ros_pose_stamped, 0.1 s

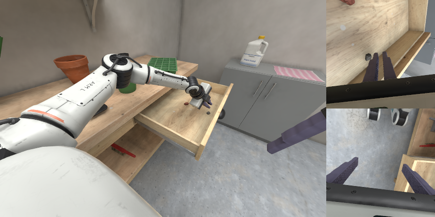R 400 -145 223, 0 20 -98, 0 98 20, 128. L 736 130 60, 65 -28 -70, 71 -11 70, 12. Head 35 39. Camera 140 50 464, 63 45 -63, 58 -81 0
right_pose: {position: {x: 0.4002, y: -0.1452, z: 0.2226}, orientation: {x: -0.002, y: -0.995, z: -0.103, w: 0.001}}
right_gripper: {position: 0.1280}
left_pose: {position: {x: 0.7364, y: 0.1303, z: 0.0602}, orientation: {x: 0.721, y: 0.575, z: 0.181, w: 0.341}}
left_gripper: {position: 0.0124}
head: {pan: 0.619, tilt: 0.680}

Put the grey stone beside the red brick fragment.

right_pose: {position: {x: 0.4003, y: -0.1453, z: 0.2225}, orientation: {x: -0.001, y: -0.995, z: -0.103, w: 0.001}}
left_pose: {position: {x: 0.7295, y: 0.1312, z: 0.0585}, orientation: {x: 0.640, y: 0.676, z: 0.118, w: 0.345}}
left_gripper: {position: 0.0390}
